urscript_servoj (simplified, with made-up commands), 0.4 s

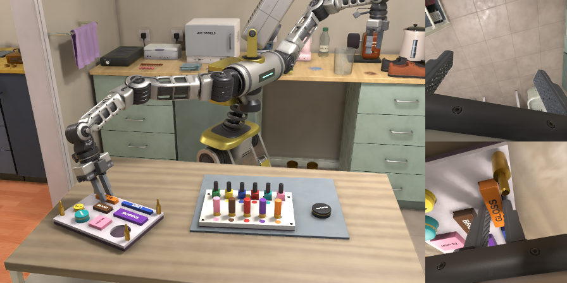R joints 82 130 -102 55 -54 78 90, -12 -732 38, 35 5 -94, -14 99 0, 19. L joints -11 131 25 84 130 -103 12, 381 398 326, 0 0 -100, 0 100 0, 110. Torso joints 390. Base. Camera 964 -1427 738, -57 71 -42, 79 61 -2
right: servoj([1.4242, 2.2758, -1.7736, 0.9568, -0.9402, 1.3621, 1.5680])
right: rq_move(212)
left: servoj([-0.1857, 2.2918, 0.4431, 1.4632, 2.2709, -1.7901, 0.2082])
left: rq_move(0)
set_torso([0.390])
set_base([0.000, 0.000, 0.0000])

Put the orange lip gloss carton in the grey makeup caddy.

right: rq_move(177)
